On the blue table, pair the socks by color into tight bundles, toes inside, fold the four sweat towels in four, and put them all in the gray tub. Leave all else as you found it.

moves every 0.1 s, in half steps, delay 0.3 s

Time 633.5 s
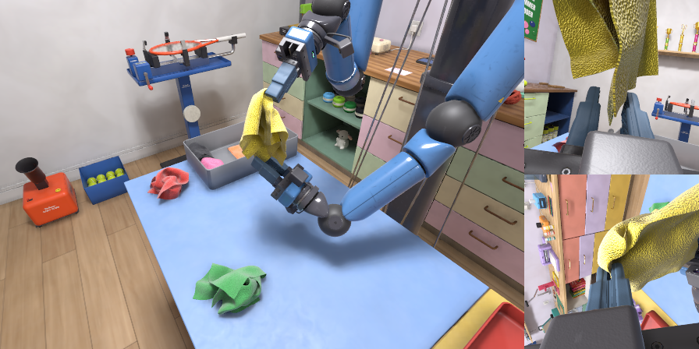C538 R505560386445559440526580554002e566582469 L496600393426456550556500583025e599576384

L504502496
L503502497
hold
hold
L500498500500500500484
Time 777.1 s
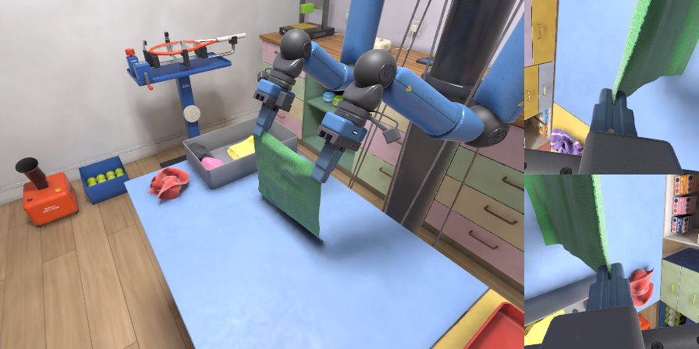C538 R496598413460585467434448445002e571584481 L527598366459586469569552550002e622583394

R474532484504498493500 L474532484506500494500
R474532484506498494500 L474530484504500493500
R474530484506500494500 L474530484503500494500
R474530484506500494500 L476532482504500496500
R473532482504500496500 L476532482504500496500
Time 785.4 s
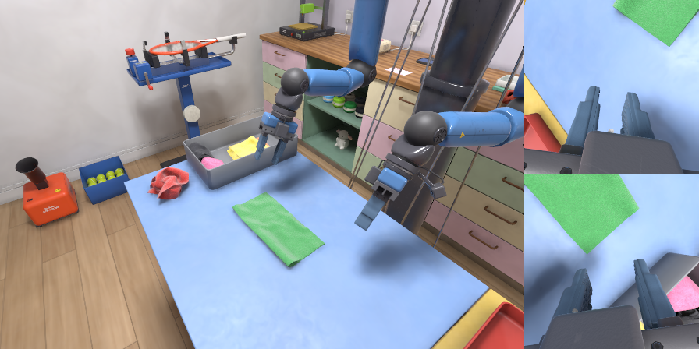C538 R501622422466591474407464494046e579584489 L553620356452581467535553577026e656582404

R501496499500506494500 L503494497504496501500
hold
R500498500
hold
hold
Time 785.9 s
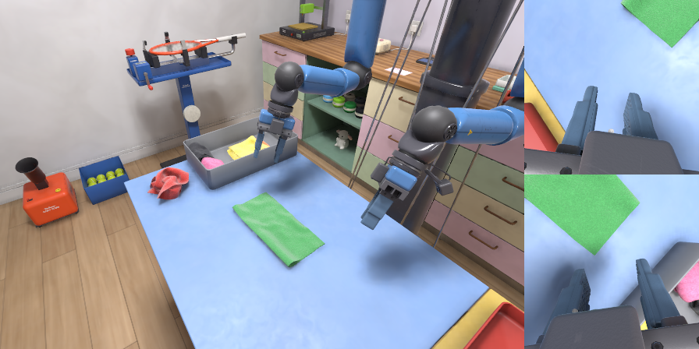C538 R501621421472593476404472503050e576584486 L554618355452582468531549581030e655582404

hold
R501504487500508497503
R502506477501514493507
R502506469503518491500
R504508465501522490510
R505508460500524489500
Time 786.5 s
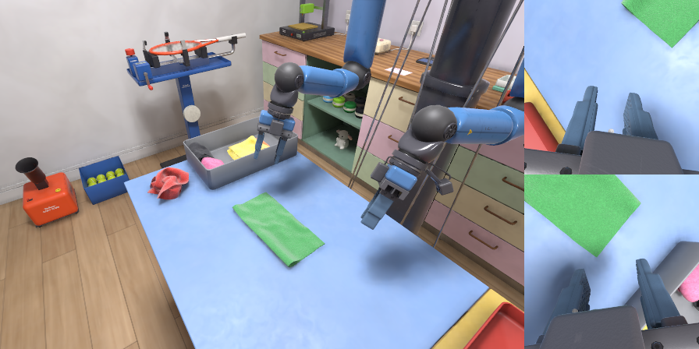C538 R501621419473594478404474508050e574584484 L554618355452582468531549581030e655582404

R503508459501524487503
R503508456501526487500
R505510455501528487503
R506512456501526487500
R505512457501526487504
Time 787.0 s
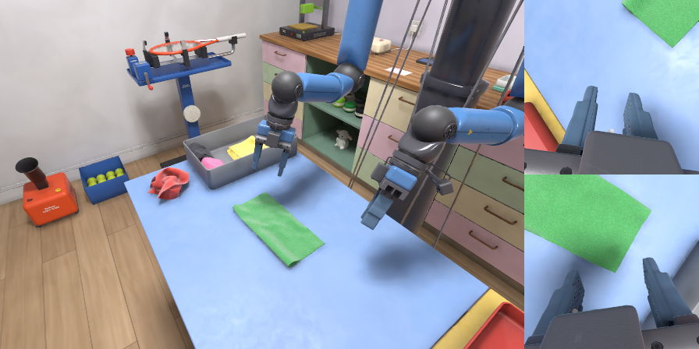C538 R502624406479597485407485533066e566583475 L554618355452582468531549581030e655582404

R505512460501526487500
R505514463501526487500
R505520463503526489500
R505524466504526490500
R506530467504526490500
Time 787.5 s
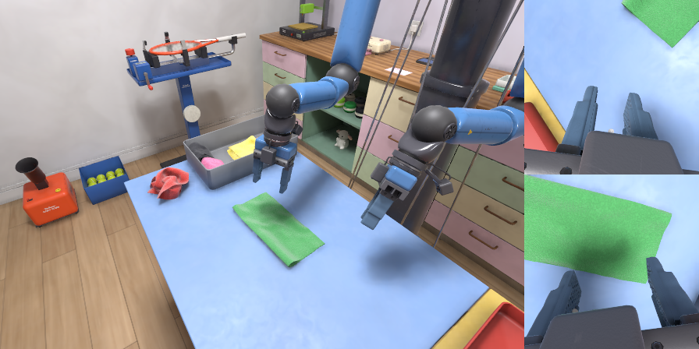C538 R504628395489599492417495556070e559580464 L554618355452582468531549581030e655582404

R506538467504526490500
R507542470504524490500
R505540472504522493500
R505534474503520494500
R504526482503516494500
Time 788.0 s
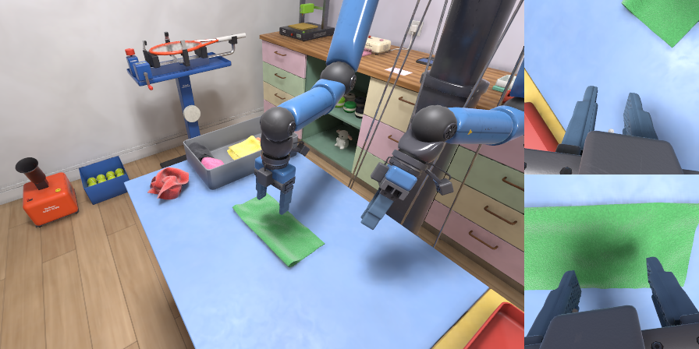C538 R505638387496600498432499573070e553575453 L554618355452582468531549581030e655582404

R503512491501508496500
R500502497
hold
hold
R501506501
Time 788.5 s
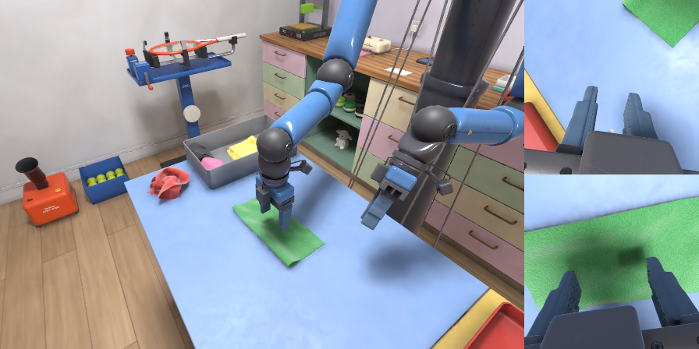C538 R506643382500600500441500580070e550572448 L554618355452582468531549581030e655582404

R501512501
R500516503
R500518503
R501520504
R501518504499502501500
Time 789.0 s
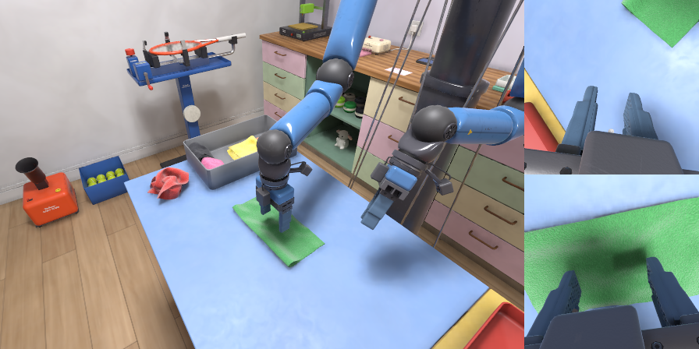C538 R506646383500600500441500580070e550572448 L554618355452582468531549581030e655582404

R501516504
R501514501
R500508500
R500502500
hold
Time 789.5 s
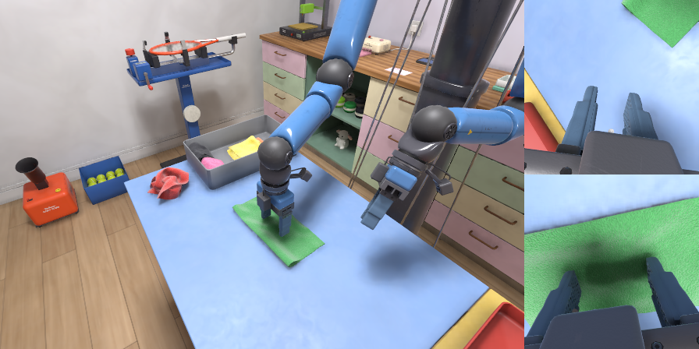C538 R506651384500600500441500581070e550572448 L554618355452582468531549581030e655582404

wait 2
R500502500
R500504500
R500504500
hold
R500502500
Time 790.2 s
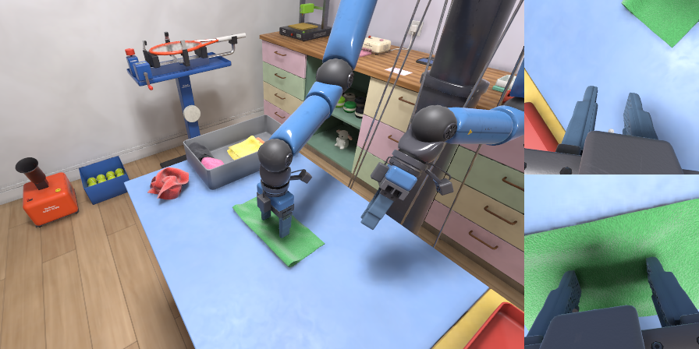C538 R506652384500600500441500581070e550572448 L554618355452582468531549581030e655582404

R500504500
R501506501
R501506501
R501506501
R500506500500500500494
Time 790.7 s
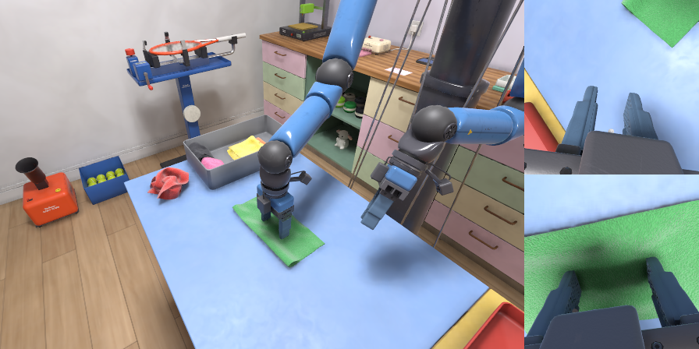C538 R506653384499600500441500581070e550572447 L554618355452582468531549581030e655582404

hold
R501508501501500499490
hold
R501506501500500500490
hold
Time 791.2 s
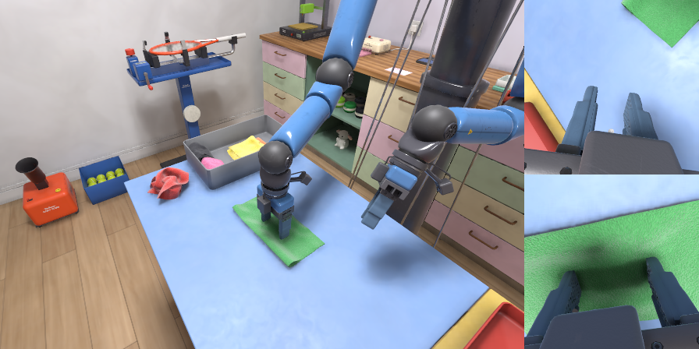C538 R506653383500600500441500581070e549571447 L554618355452582468531549581030e655582404

hold
hold
hold
R501508501500500500490
R501506501500500500490
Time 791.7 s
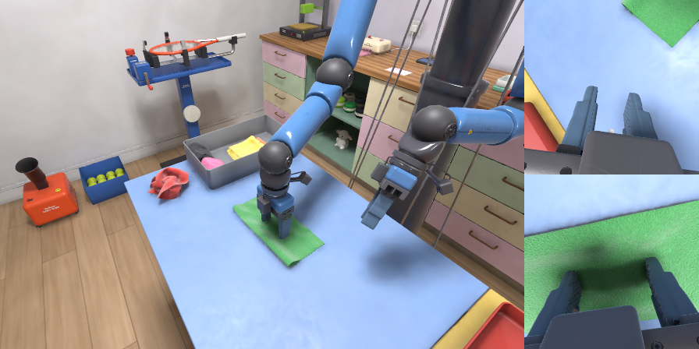C538 R506653383499600500441500581060e549571447 L554618355452582468531549581030e655582404

R500506503501500499490
R500506503501500499490
R501508501500500500490
R501508501500500500490
R501508504500500500492
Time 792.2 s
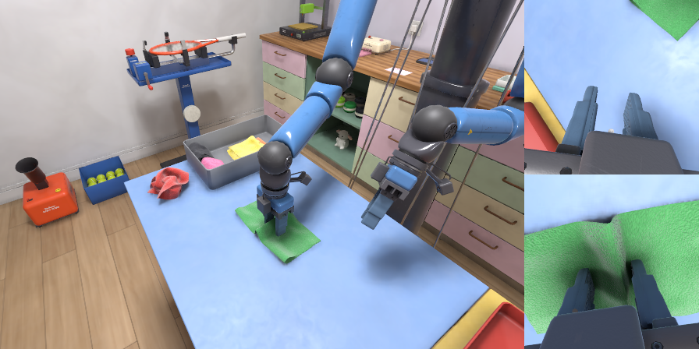C538 R506653383500600500441500581033e549571447 L554618355452582468531549581030e655582404

R501508504500500500490
R501508504500500500495
R503508503501500499490
hold
R501508501500500500496
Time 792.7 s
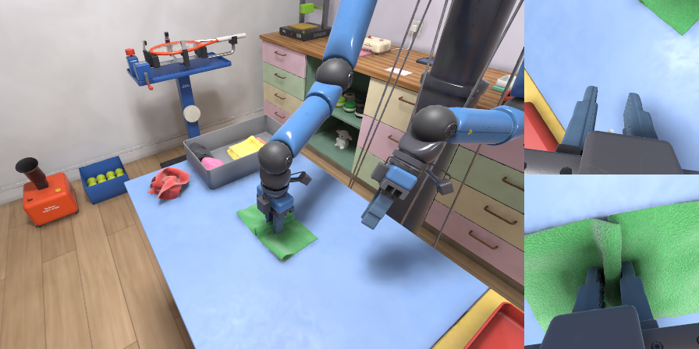C538 R506653383499600499441500581012e549572447 L554618355452582468531549581030e655582404

hold
R503510503500500500495
R503510503501500499495
hold
hold
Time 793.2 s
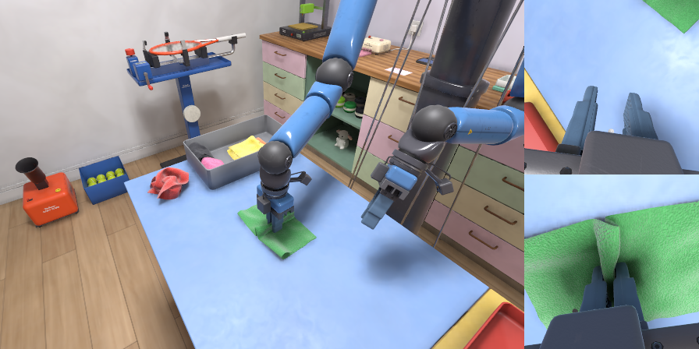C538 R506653383499600499441500581009e549571447 L554618355452582468531549581030e655582404

hold
hold
R501490501
R503480503
R501468501
R501456501
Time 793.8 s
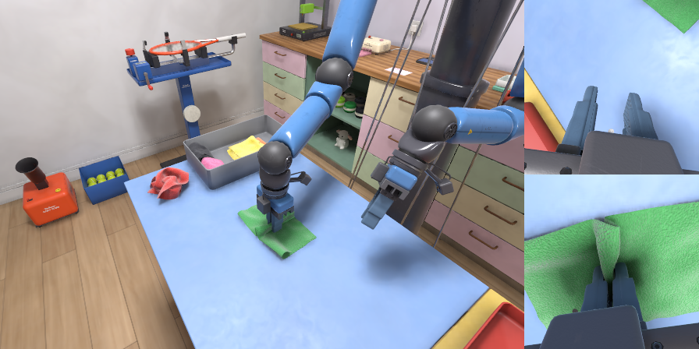C538 R506652384500600500441500581008e549572447 L554618355452582468531549581030e655582404

R501450501
R500450503
R500452503
R500454503
R499452507497504500500
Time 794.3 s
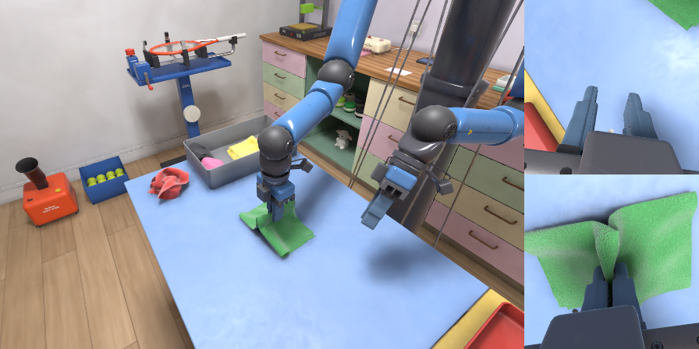C538 R506640384500600500441500581008e551573450 L554618355452582468531549581030e655582404

R499452513496508499500
R500452520494512500500
R498452523493516502500
R496456524493516499500
R498460523493516499500
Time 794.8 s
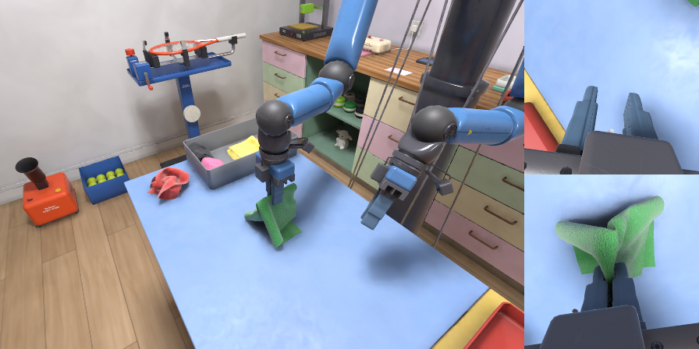C538 R506625387499600496447503585008e553575453 L554618355452582468531549581030e655582404

R498466520494514500500
R497474514494510500500
R499486507497506500500
R500496503
hold
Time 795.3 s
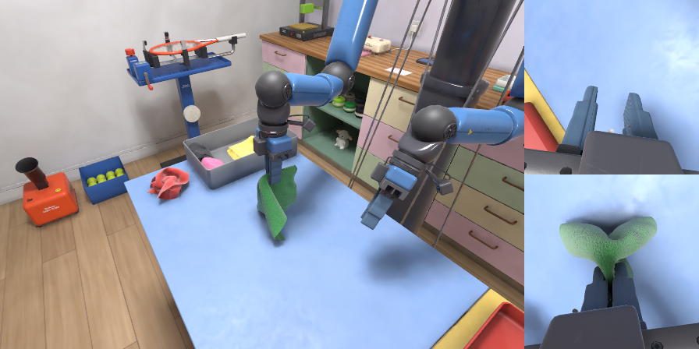C538 R505616392499599490458509590008e554578459 L554618355452582468531549581030e655582404

hold
hold
hold
hold
hold
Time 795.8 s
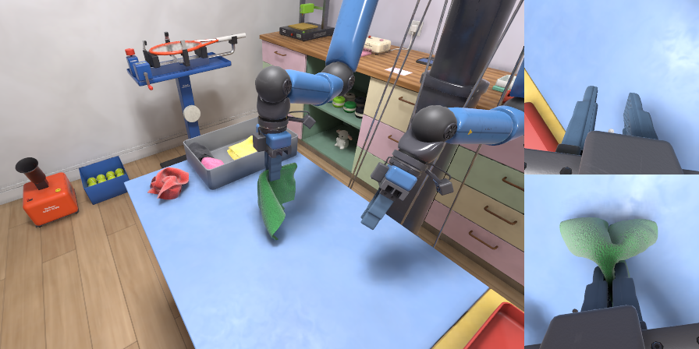C538 R505616393499599490459509591008e554578459 L554618355452582468531549581030e655582404

R500488500496504501500 L499496507503500506500
R499476501494510503500 L497490514507500513500
R500470503493514504500 L498486520510500518500
R499464501490514504500 L495486523512502520500
R499460501489516506500 L495484526513502521500
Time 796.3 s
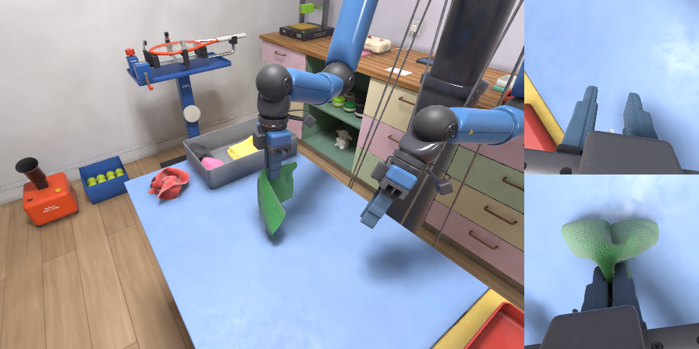C538 R505612393496599487463511592008e555578460 L554617357447580471528548583030e657581405

R499460501489518506500 L493482527515502522500
R499460501489518506500 L492484526515502525500
R499460501490516507500 L492486526515502525500
R499462501490516507500 L493488524516502524500
R499462501490516507500 L492488523515502522500
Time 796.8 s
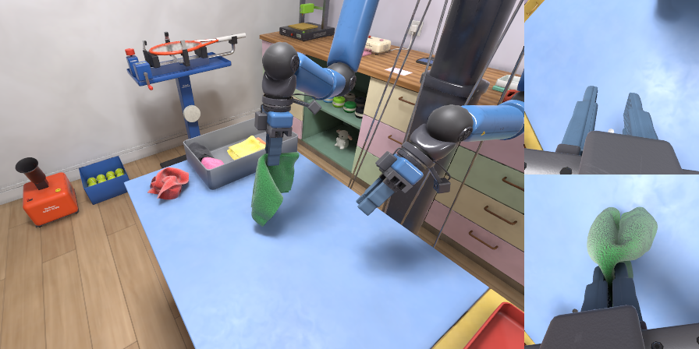C538 R505603393489597478477519595008e557579462 L552613363432571481520543588030e663579410

R497464500492514506500 L492490520517504519500
R496466501492512506500 L490490519520508517500
R494466500492512509500 L489490520522512515500
R494466500492512509500 L489490520523512514500
R493464502492512506500 L489490520523512514500
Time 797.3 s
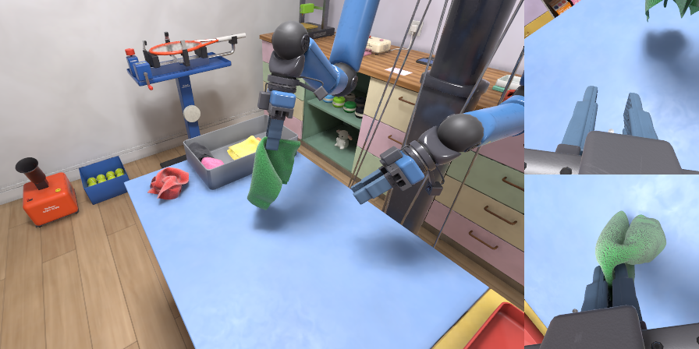C538 R504592393479594472489526596008e558580463 L550610369419558495516531594030e665577414

R493464502493512507500 L489490520523512517500
R493468502493512507500 L490492519523512517500
R496470501493512507500 L492492517523512514500
R496472501493510507500 L492492514519510512500
R494474500494508506500 L493492513517508511500
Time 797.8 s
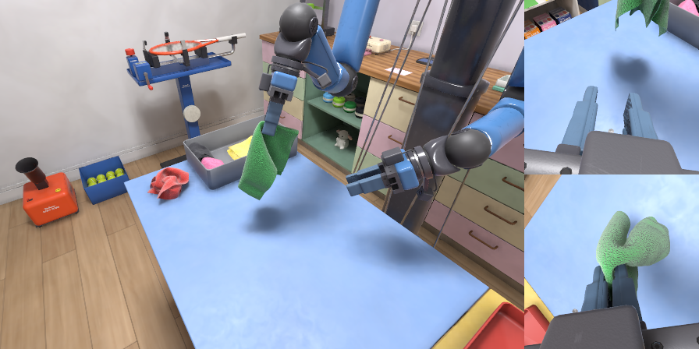C538 R502582394468589468499534594008e558580462 L547607375411543518525511596030e660578416

R494478500496506504500 L493496513516508510500
R497482500496506504500 L495496511511506508500
R499490501
L501498501501502501500
L500500500
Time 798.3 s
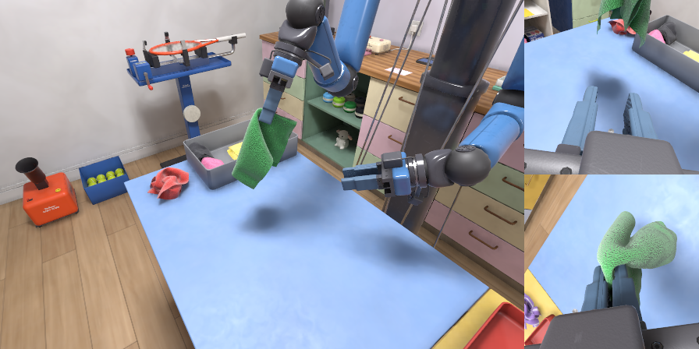C538 R501576394462586466504538592008e558579461 L545606378410532529530501595030e657580415

R500500500
hold
hold
hold
hold
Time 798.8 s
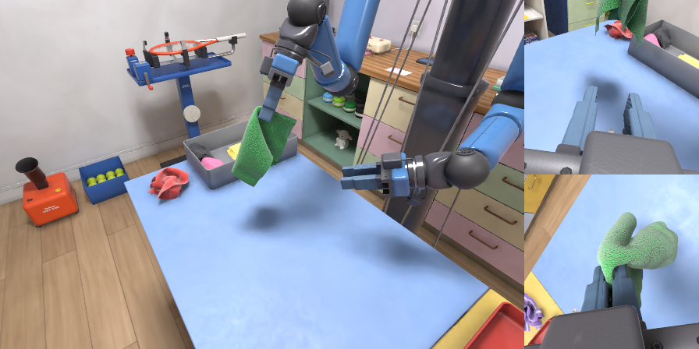C538 R501576394461586466504538592008e558579462 L545606378410531530531500595030e656580415

hold
hold
R504494496 L493498499501498504500
R510488493499498501500 L486498495503494508500
R511484491497496503500 L481498493503494511500
R513482490494496503500 L479498493502494513500
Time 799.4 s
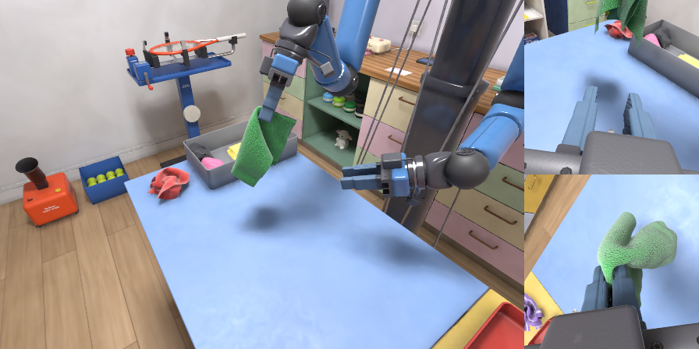C538 R501575394461586466504538592008e558579461 L544606378409530529531500595030e656580415

R514480488494496503500 L477498495502494513500
R515480490497496503500 L476498493503492514500
R515478487497496503500 L474496492503492514500
R515478487496496504500 L474498492503492514500
R515480487496496504500 L474498492505494515500
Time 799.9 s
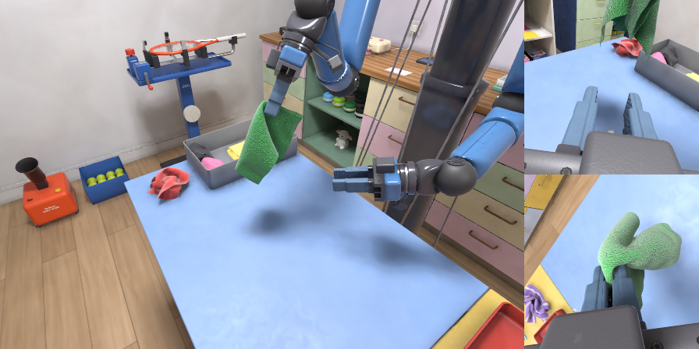C538 R505570391460583462499541591008e559579460 L538605376404517524524501597030e655581412

R514480488497496503500 L474498492503494514500
R514482488497496503500 L477498492504492513500
R513482490497498503500 L479498493504492513500
R511484491497498503500 L480498495503494511500
R510486493497498503500 L483498495500496508500
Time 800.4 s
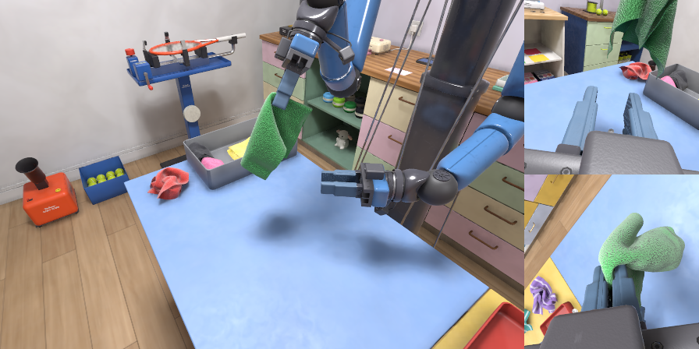C538 R509564387459581457494544589008e559578457 L530605374401502517517500599030e652582407

R507492496 L491500497500498506500
L499500499
hold
hold
hold
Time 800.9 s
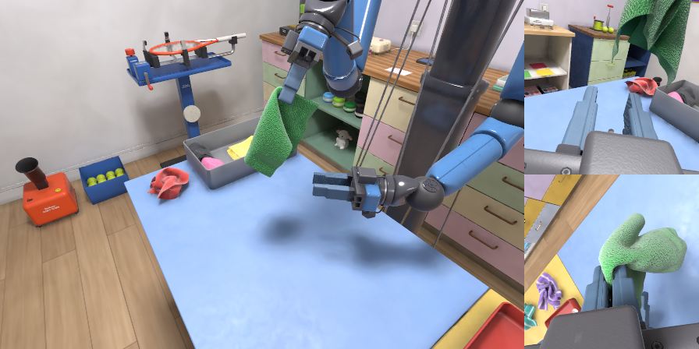C538 R511562386458579456493546589008e559578456 L527605373401496514514500599030e650583405

hold
hold
hold
hold
hold
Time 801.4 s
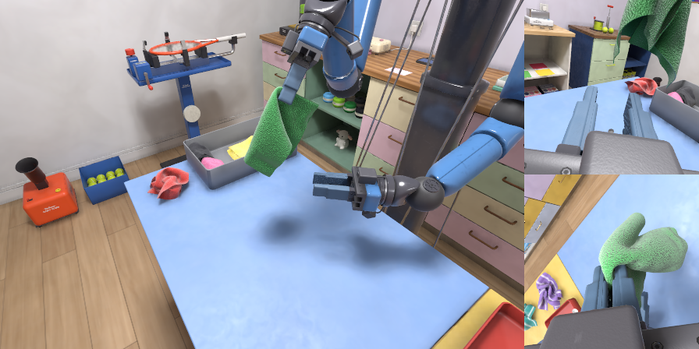C538 R511562386458579456493546589008e559578456 L527605373401496514514500599030e650583405

hold
hold
hold
L493498502501500504500
L487498502502502510500
L484498502502504513500
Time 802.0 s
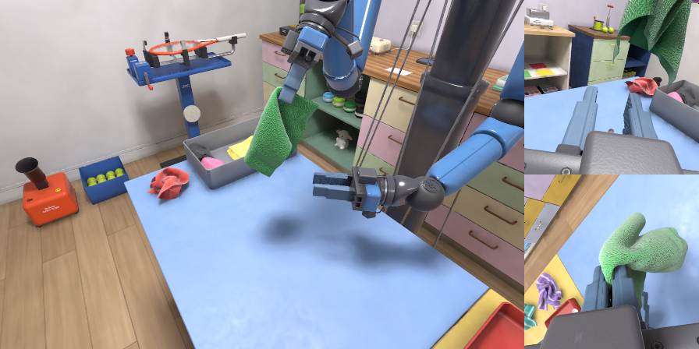C538 R511562386458579456493546589008e559578456 L527605373401496514514500599030e650583405

L483498500503506514500
L482496502505506515500
L482496502503504517500
L480498503503504517500
L480498503503506517500
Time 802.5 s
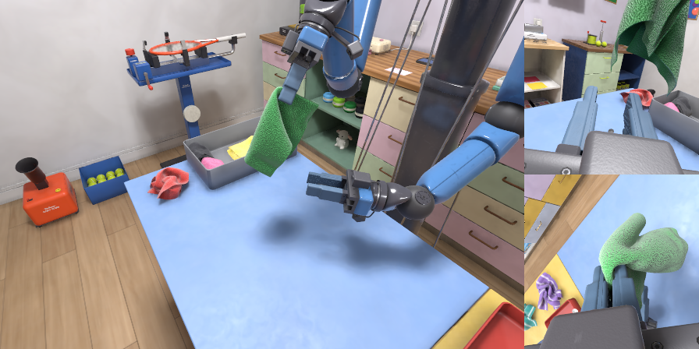C538 R511562386458579456493546589008e559578456 L522604373403482518518499598030e644584401

L482496502503506517500
L482498502503504514497
L483498503502504513497
L487498502502504510497
L494498500502502507500
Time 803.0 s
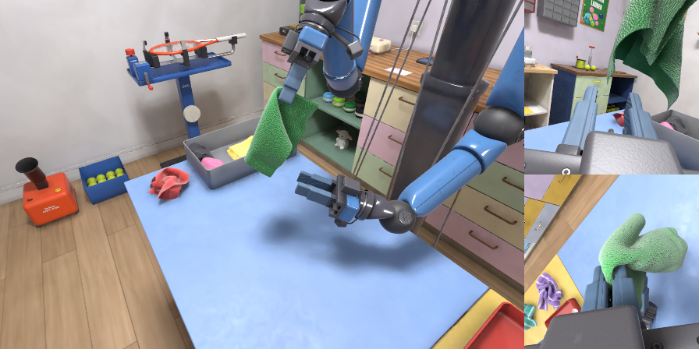C538 R511562386458579456493546589008e559578456 L517604374408467521523500597029e634584395

L497498500
hold
hold
hold
hold
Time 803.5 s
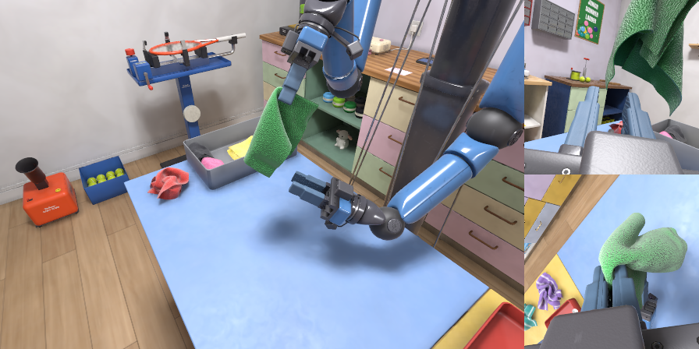C538 R511562386458579456493546589008e559578456 L516603374410463522524500597027e629584392

hold
L494498503500498503500
L487494504502496507500
L483492506503496508500
L480492506503496508497
L480494506502496510497
